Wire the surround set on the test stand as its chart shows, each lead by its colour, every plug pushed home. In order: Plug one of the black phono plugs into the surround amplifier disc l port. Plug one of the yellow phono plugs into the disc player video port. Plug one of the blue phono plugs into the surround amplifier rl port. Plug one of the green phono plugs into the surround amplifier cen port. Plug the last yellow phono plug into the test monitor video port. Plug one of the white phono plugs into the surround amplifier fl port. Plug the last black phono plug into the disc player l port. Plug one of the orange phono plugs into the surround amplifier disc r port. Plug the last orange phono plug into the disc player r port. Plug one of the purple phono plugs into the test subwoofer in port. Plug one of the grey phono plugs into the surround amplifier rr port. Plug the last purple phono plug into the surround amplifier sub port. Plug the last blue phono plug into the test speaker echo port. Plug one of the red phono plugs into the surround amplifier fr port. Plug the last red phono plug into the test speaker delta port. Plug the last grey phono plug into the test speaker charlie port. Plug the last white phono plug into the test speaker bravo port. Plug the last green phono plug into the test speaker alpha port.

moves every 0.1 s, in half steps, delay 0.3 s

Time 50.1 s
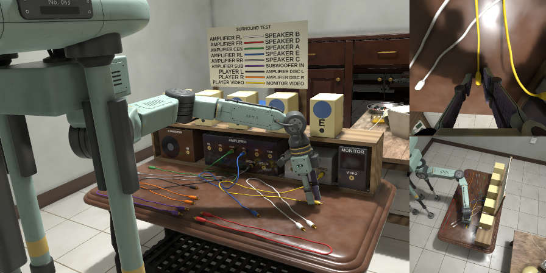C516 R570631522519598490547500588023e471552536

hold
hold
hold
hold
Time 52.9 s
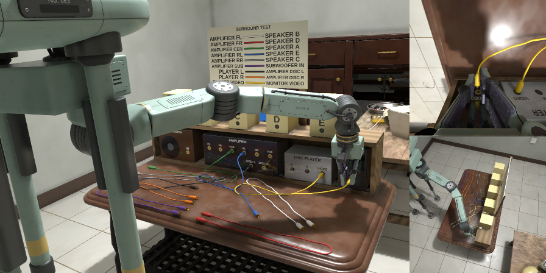C516 R601620527513597520416500555010e503546511

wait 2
R501500502
R503500505
R505500509
R505500509
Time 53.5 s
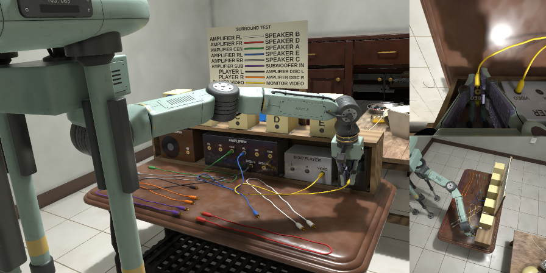C516 R601620527513597521416500555010e503547511

R505500509
R507498510
R507498510
R509496509
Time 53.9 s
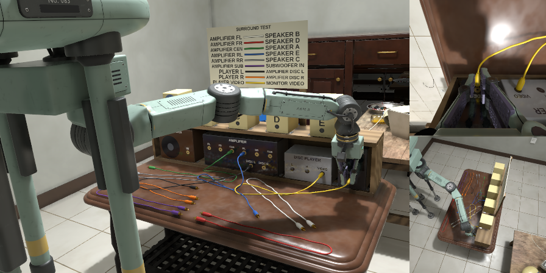C516 R602620529513597520416500555010e504547510

R510496511
R511498512
R509498513
R510498515
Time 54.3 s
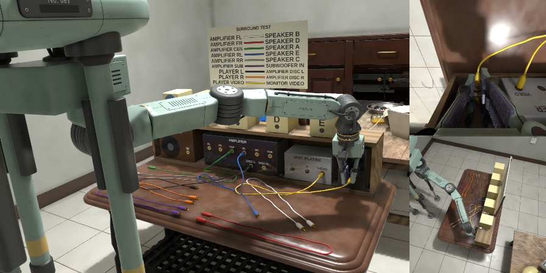C516 R603620530512597520416499555010e506549508

R510498515
R500500500500500500500
R497500499500500500500
hold
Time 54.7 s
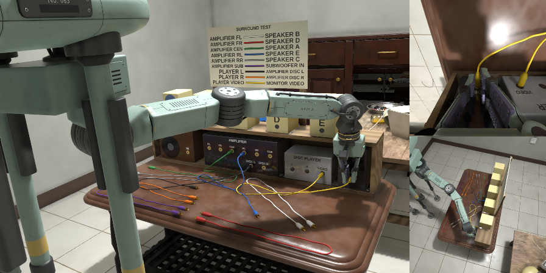C516 R604620531513597520416500555011e507549506

R500500500
hold
hold
R500500500500500500512
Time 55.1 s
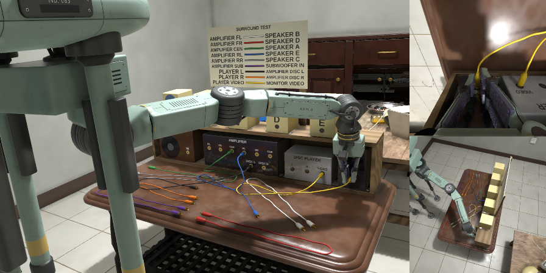C516 R603620531513597520416500555010e506549507

R500498500502500499500
hold
hold
hold
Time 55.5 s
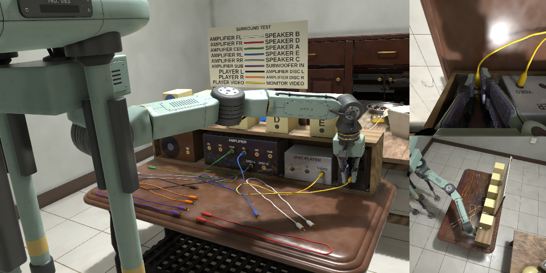C516 R603620531513597520416500555012e507549507

R496492496
R491480487498500501500
R478474471498512501500
R463478454498530501500
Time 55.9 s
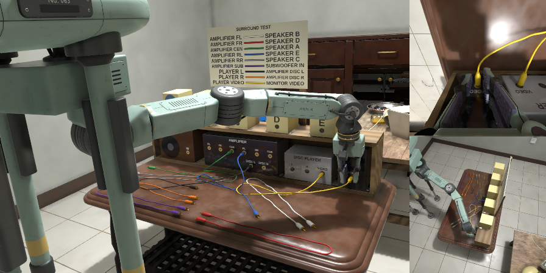C516 R603619531513597521416500555023e506549507

R454486454500548500500e441470561
R454492458498560501500e442478554
R456496462498566501500e447490547
R460496464498568501500e450492539
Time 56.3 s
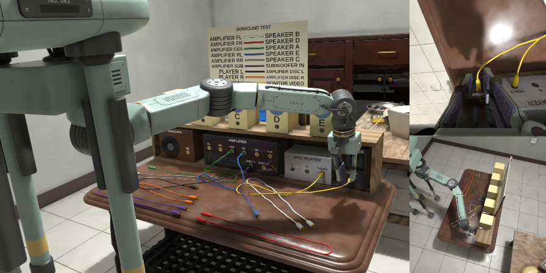C516 R597614524516597518426500567023e500544515

R462496465499568503500
R462496465499570503500
R462498465496570502500
R462498465498568501500e468506521
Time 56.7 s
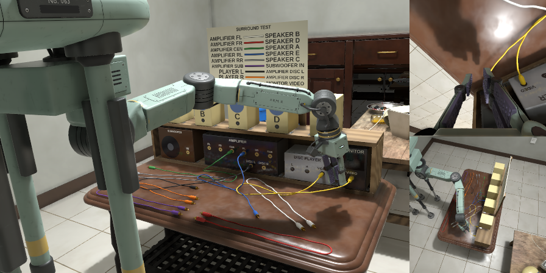C516 R589613516522597510461500592023e487540526

R464498464499568503500e474504515
R467498465499568503500e483508511
R467500465499568503500e487514509
R467500465500568500500e490514507
